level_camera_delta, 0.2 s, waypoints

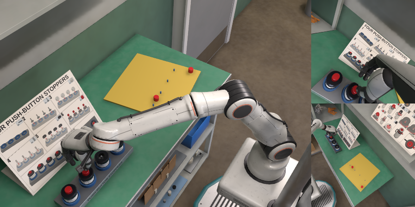R -276 1072 677, -3 100 2, -82 -4 57, 30, tips 21 41 177, 34 92 178, 8 92 178, -14 57 93, -30 56 84. Base. Camera 1201, 0 74 67, 100 0 0

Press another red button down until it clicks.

R494508505501500500501t500500500i500499500m500501500r500501501l500500500 B501501500
